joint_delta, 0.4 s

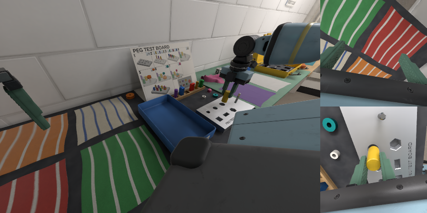R joints 86 134 -61 109 114 -82 -89, 204 -643 91, 0 -1 -100, -93 36 0, 25. L joints 155 11 -82 88 120 -103 82, 432 -2 239, 0 0 -100, 0 100 0, 110. Torso joints 294. Base. Head -54 37. Camera 199 -71 368, 46 -65 -60, -81 -58 0

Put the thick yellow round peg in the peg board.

R506496482513490523509475 E501500
